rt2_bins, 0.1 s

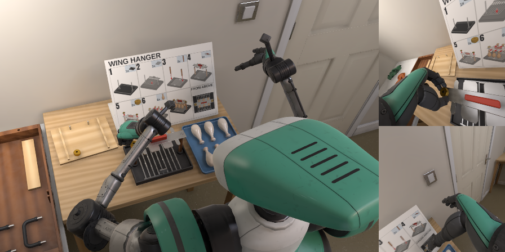R 595 -272 340, 66 40 -64, 51 -86 0, 96, tips 15 -12 123, 21 106 124, 4 106 125, -13 107 122, -28 104 102. L 519 156 133, 1 -1 -100, -78 -63 0, 20, tips 14 -29 125, 24 -64 125, 7 -64 125, -10 -40 66, -21 -39 59. Base. Camera -262 342 1166, 59 -29 -76, -36 -93 8

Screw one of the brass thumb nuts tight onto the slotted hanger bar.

0 128 128 128 128 128 128 0 128 128 128 128 128 128 128 128 128 128 128 128 128 128 128 128 128 128 129 128 118 243 129 127 127 127 128 128 128 128 127 128 128 128 128 128 128 128 128 128
